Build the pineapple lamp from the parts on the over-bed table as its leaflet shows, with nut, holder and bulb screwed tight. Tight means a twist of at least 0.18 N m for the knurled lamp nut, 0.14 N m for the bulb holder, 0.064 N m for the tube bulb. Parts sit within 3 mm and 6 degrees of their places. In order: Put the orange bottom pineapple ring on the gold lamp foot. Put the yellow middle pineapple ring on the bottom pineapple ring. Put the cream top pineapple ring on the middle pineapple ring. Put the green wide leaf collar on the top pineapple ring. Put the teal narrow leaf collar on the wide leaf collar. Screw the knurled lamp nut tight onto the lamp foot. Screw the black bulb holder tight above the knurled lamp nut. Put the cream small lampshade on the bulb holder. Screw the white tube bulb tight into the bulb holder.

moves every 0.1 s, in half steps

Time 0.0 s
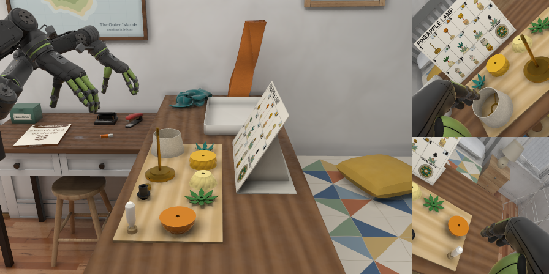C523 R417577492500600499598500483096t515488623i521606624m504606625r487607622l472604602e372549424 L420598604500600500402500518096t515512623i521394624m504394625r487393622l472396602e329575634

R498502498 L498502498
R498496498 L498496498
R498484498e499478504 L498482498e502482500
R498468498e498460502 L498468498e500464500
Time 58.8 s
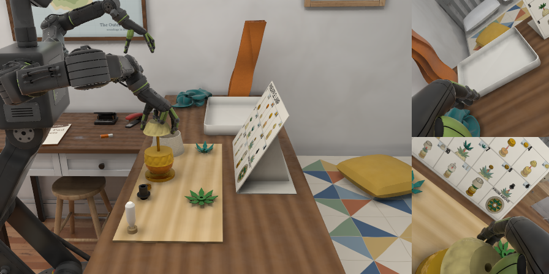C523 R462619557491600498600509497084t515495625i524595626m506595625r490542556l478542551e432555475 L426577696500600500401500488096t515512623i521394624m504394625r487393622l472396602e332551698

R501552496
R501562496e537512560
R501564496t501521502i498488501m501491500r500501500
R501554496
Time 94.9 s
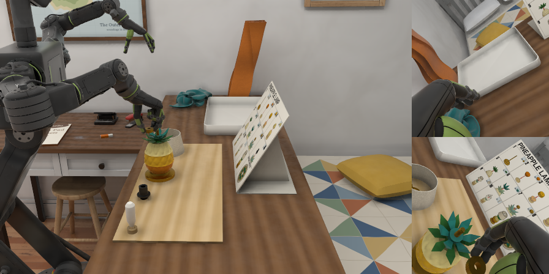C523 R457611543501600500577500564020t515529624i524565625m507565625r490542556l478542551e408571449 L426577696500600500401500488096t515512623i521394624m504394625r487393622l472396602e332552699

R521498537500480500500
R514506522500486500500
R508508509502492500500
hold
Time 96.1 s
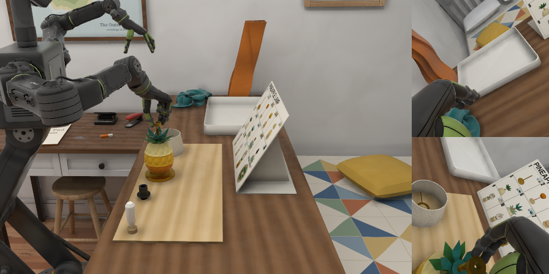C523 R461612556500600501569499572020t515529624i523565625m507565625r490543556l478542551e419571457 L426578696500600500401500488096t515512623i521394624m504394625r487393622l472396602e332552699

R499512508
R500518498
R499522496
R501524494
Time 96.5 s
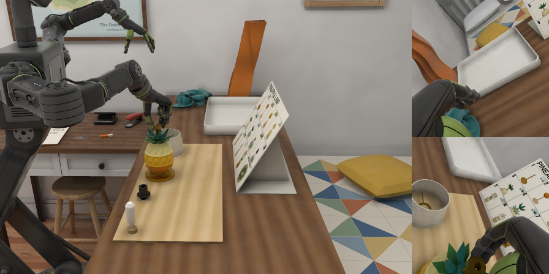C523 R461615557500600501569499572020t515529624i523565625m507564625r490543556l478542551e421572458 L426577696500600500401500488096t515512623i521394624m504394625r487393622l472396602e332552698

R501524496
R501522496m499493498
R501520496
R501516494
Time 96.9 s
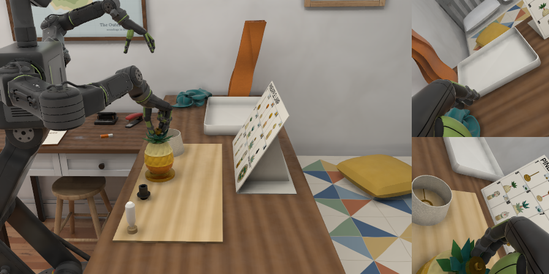C523 R461619557500600502569499572020t516529624i523564625m506564625r490543556l478542551e421574458 L426577696500600500401500488096t515512623i521394624m504394625r487393622l472396602e332552699

R501512494e538490540
hold
hold
hold
Lt500501500i500498500
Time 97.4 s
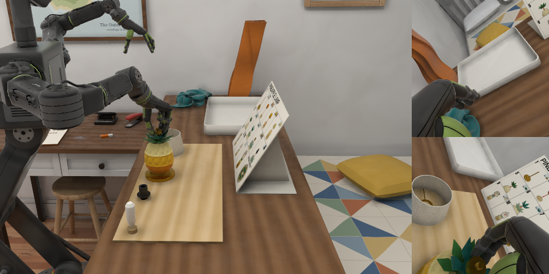C523 R461619557501600502569498572020t516529624i523564625m506564625r490543556l478542551e420574458 L426577696501600500401501488096t515512623i521394624m504394625r487393622l472396602e332552699

Lt500507497i500492496m500495498r500498499
Lt498515492i500486492m500487492r500491495l500495497
Lt500520488i500480487m500484489r500488492l499491494
Lt499518487i500481485m500484488r500480485l498484486
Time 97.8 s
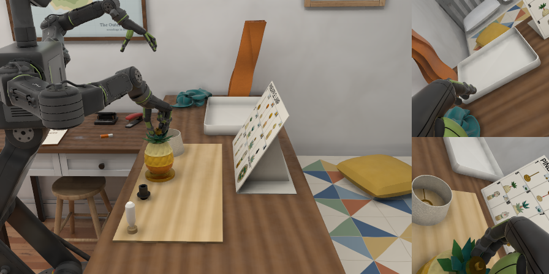C523 R461619557501600502569498572020t516529624i523564625m506564625r490543556l478542551e420574458 L426577696501600500401501488096t514529614i521379617m504380617r487384616l471390599e332552699

Lt501511490i500488489m500491492l498484484
Li500494493m500491493r500490492
Lm500495496r500495496
Lt500500499l499495494
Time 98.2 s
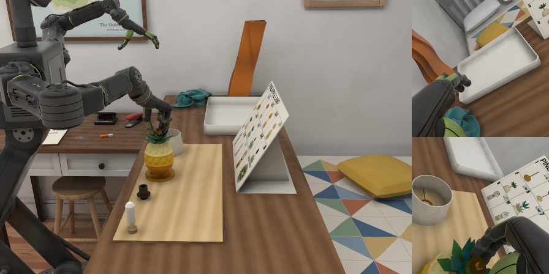C523 R461619557501600502569498572020t516529624i523564625m506564625r490543556l478542551e420574458 L426577696501600500401501488096t515536607i521371607m504371609r487371605l470379588e332552699

L508500486498500500500t500493507i500510509m500507507r500509508l501505505
R501504494 L512506474496502501500i500501501m500501500r500506505l501502502
R501502494498516502500 L520516452490504500500t500495503i500502501m500502501r500506505l501503504
R503504493498546502500 L528528428484504499500t500497501i500505503m500506504r500505503l501503503
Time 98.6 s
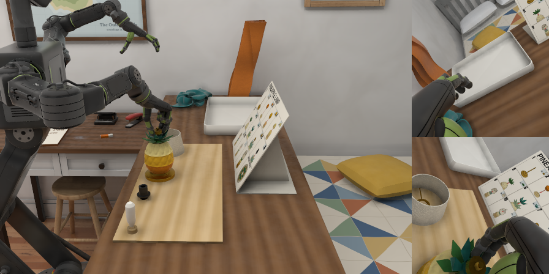C523 R461619557500600501576499565020t516529624i523565625m506564625r490543556l478542551e421573458 L428580690501600494401501490096t515530612i521374610m504373610r487376610l471380589e334553699

R501504494500574500500t500516496i499492498m500494498 L533536411478506500500t500498501i500505504m500504504r500504503
R501504494500596500500 L536544394474508501500m500504504
R503504493500608500500e598500631 L539548386473508499500t500498501i500503502m500503502e531546515
R503504493500616500500e600494651 L540552381471510499500t500498501i500502502m500503502e535548512
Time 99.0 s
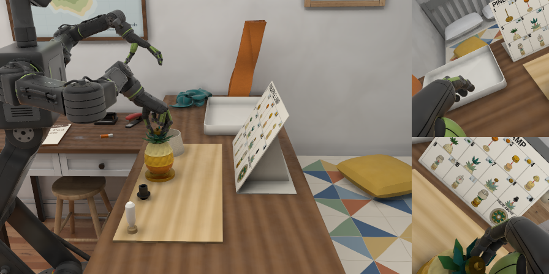C523 R460619557501600502600499499020t515529624i524564625m506564625r490543556l478542551e430574468 L434590669502597476400501494096t515528614i521380615m504379616r487380613l472385594e343563704

R501506494500618502500e588452665 L541552377472510501500m500503502
R501504494498616502500e570412664 L539554377472510503500
R501504492498616502500e547394662 L537554376470510503500i500501500m500500501
R499504492498616502500e524390660 L535556378470510501500t500497502i500504502m500502501
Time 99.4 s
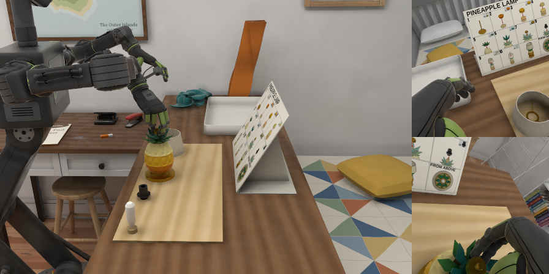C523 R461619557501600502564501423020t514528625i524563625m506564625r490543556l478542551e441560490 L442601645500590456400500499096t515526615i521382616m504380617r487380613l472385594e360580705

R497504492498618502500e507398655 L533556378472508501500t500501500i501500500m501500500
R499504492498618502500e502434636 L534558380472508503500t500501500i500499500m500500499e524556488
R499504492500618502500t503517495e507484606 L532558383472508503500t500501499m500499499e519564480
R497504492500618502500 L532560383472508503500
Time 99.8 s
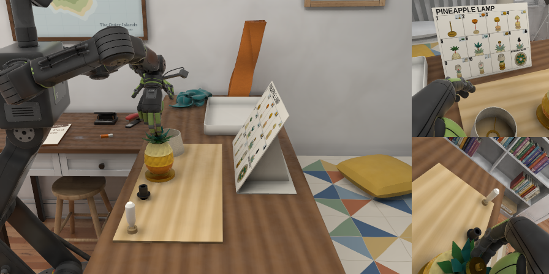C523 R461619556502600500482500402020t513528625i524563625m506564625r490543556l478542551e442547507 L449612621497579438400500505096t515526615i521381616m504381617r487380613l472385594e377598698

R497504492500618502500 L533560385472506501500
R497504494502616502500 L531560389472506503500
R497504496502616502500 L529560389472506503500
R497504496502616502500e506516513 L529558389472504503500
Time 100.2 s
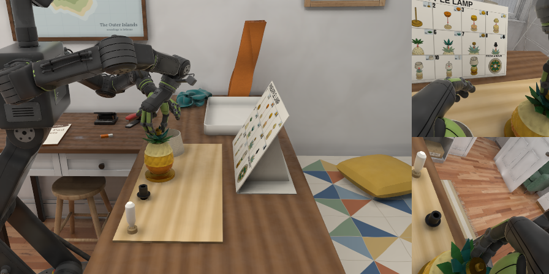C523 R460619556501600498414500449020t513528624i524563625m506564625r490543556l478542551e443552506 L456623597492564424401500511096t515525615i521381616m504381617r487380613l472385594e387616685

R497504496502620502500 L530558391472504503500
R497504496502618502500 L529556397474504503500
R497504496504618501500t505517495i499494498 L522554405478504504500
R500504498504618499500 L514544416484502503500
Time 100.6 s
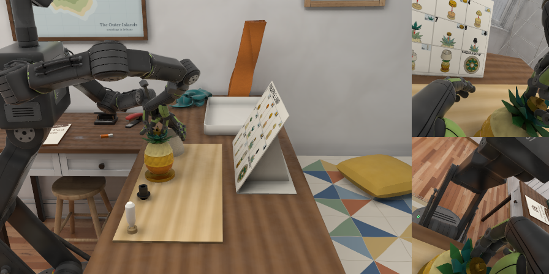C523 R460619556500600499405501532020t513528624i524563625m506564625r490543556l478542551e440554493 L462633575487550414401499515096t515525615i521381616m504381617r487380613l472385594e393629668

R500504498502618500500 L504536428490500502500
R500504498502618502500 L495530436
R500504498504618501500 L492526443
R500504498504618499500 L491522449
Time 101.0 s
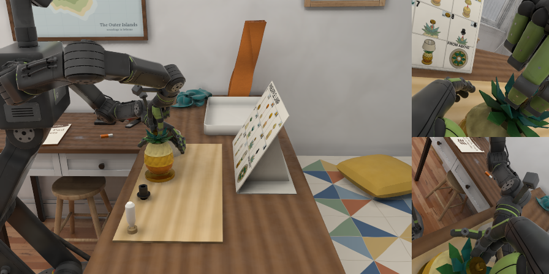C523 R460620556499600499463501593020t513529624i524564625m506564625r490543556l478542551e431551474 L462638562487547413401500515096t515525615i521381616m504381617r487380613l472385594e394636656

R502504498504610499500 L493518459
R502504498504594499500e478422522 L493512471
R502502498504568499500 L497508482
R502502498502534500500t506517495i499493498
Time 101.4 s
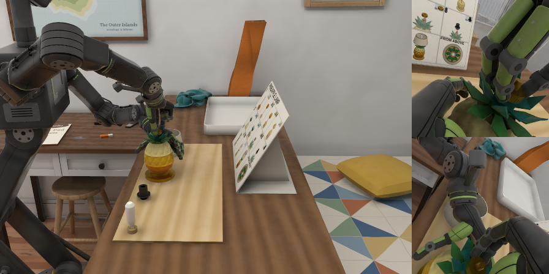C523 R460620556500600501522499598020t514529624i524564625m506564625r490543556l478542551e422541469 L461640556487547413401499515096t515525615i521381616m504381617r487380613l472385594e393638651

L499502496
hold
hold
Rt503509498i499496499m500497499 Lt500494505i500512507m500510507r500510507l500510508
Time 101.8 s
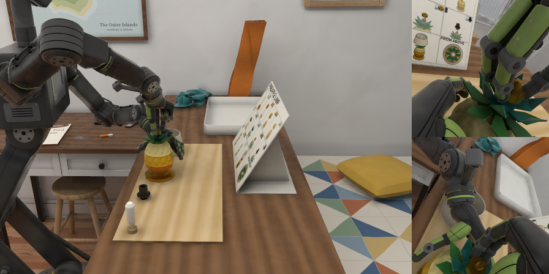C523 R461620556500600500523500597020t514529624i524564625m506564625r490543556l478542551e421539470 L461640556487547413401499515096t515525615i521381617m504381617r487380613l472385594e393638651

Rt500501500i500499500m500499500 Lt500489507i500513508m500511507r500511507l500511508
Rt500498500i500502500m500502500 Li500514507m500512507r500512507l500511508
Rt500496500i500504500m500504500 Lt500492504i500514504m500512504r500513503l500511506
Rt501493500i500508500m500509500r500499502l500499501 Lt500486504i500511502m500511502r500512501l499505503
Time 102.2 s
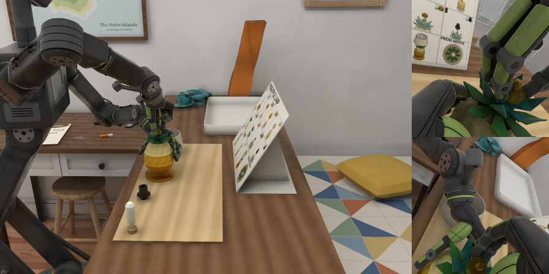C523 R460620556500600500523500597024t513527624i524567625m506565625r490543556l478542551e421539470 L461640557487547413401499515096t515514622i521399625m504396625r487396621l472401605e393638651

Rt502492500m500510500r500497503l501498503 Lt500487503i500502501m500512501r500511500l500503502
Rt502491500m500511501r500498506l501498505 Lt500496501i500502501m500499500r500501500l500502501
Rt503491500m501511501r500499504 Lt500493502i500509502m500502500r500504501
Rt504492501m501511502r500500503 Lt500480503i499518502m500506500r500506501
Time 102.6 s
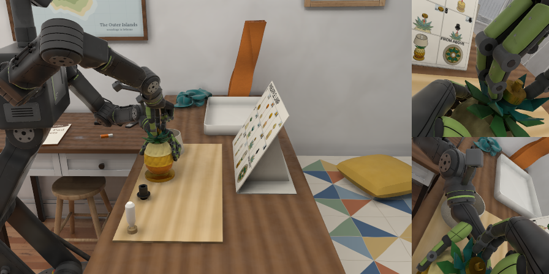C523 R461620556500600500523500597036t513521624i524572625m506571624r490541561l479539556e421539470 L461640557487547413401500515095t515510624i521401626m504398625r487400621l472403606e394638651

Rr500500502l500500502 L497504494500500500500t501468504i499521502m500510501
Rr500500502 L497504494i499518502
Rt502501501i499499500m500504502r500500504l500500503 Lt501466503i499520500m500513500r501507501l500503501
Rt502507500i499497500m500500501r500500501l501500501 Lt500466503
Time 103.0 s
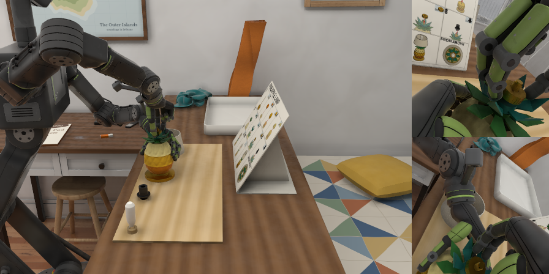C523 R461619556500600500523500597036t514520624i524572625m506571624r490540565l478539558e421539470 L461640557487547413401500515091t515508624i521404626m504399626r487400621l472406607e393638651

Rt502511498i499495499m500498500r500500497l501501498
R500502498500488500500t502509498i500497499r500500497
R500500498500462500500t501504500i500499500m500499501r500500497
R502498498502434500500t501500500i500499500r500500497l500500498
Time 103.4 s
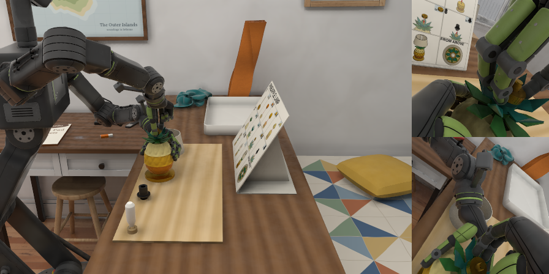C523 R460620556500600500504500600027t515527624i523569625m506569624r490541562l479540556e422543468 L461640557487547413401500515092t516508624i522403625m504399625r487400621l472407607e394638651

R504496497502410500500t501499501i500500501m500501501r500501498
R502496498500398498500t500493501i501504501m500504501r500500505l500499504
R500496498500394498500t500494501
R498498498500394500500
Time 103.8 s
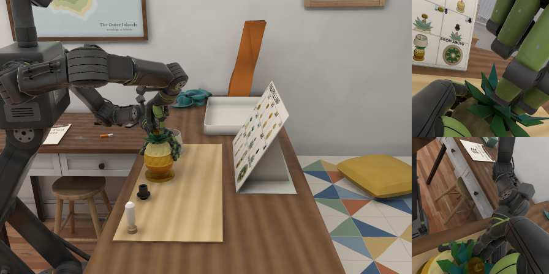C523 R460619556500600500435500576035t515522625i524572626m506573626r490540565l479539559e432554475 L461640557487547413401500515092t516508624i522403625m504399625r487400621l472407607e393638651

R497500496500396500500
R499500496500394500500 Lt499467503m501512500
R499500496500394498500e542494625
R499502496500394498500
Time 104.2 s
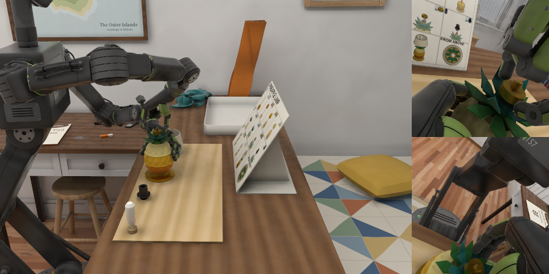C523 R460618556500600501400500508037t515521625i524572626m506573626r490541566l479539559e441557492 L461640557487547413401500515092t516508624i522403625m504399625r487400621l472407607e393638651

R499502496500394498500
R499502496500394498500e517484609
R499502496498392498500e506466605
R499500494498402498500
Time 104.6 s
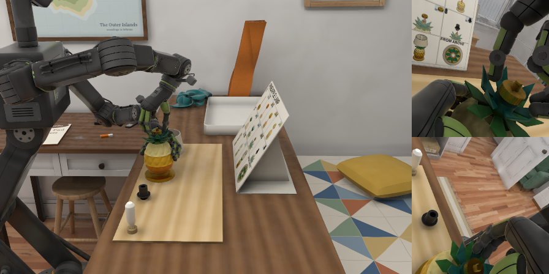C523 R460618556500600501419501442037t515521625i524572626m506573626r490541566l479539559e443553505 L461640557487547413401500515092t515508624i522403625m504399625r487400621l472407607e393638651

R499500494498418498500
R501502494500440500500
R499502494500470500500
Lt498468503i497521501
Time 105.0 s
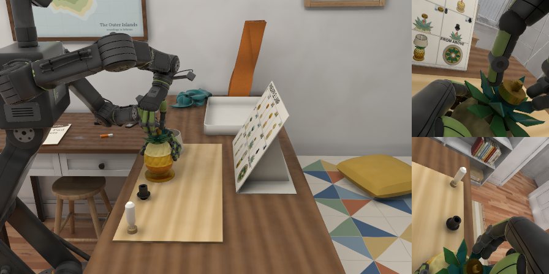C523 R460618556500600500453500412037t515521625i524572626m506573626r490541566l479539559e443551507 L461640557487547413401500515092t515508624i522403625m504399625r487400621l472407607e394638651

hold
hold
R499502496500472500500e501490555
R499502496500442500500
